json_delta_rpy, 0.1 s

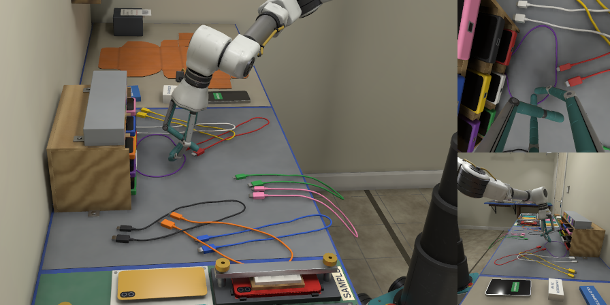R 645 -358 882, 24 -16 -96, -79 54 -29, 35, tips 0 54 154, 7 4 199, -8 5 200. Base. Camera 1139 751 1596, -44 -74 -50, -87 48 5

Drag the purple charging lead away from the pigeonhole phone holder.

{"arm": {"position": {"x": 0.8, "y": 0.1, "z": -3.0}, "rotation": {"roll": -0.3, "pitch": -0.1, "yaw": 0.5}}}
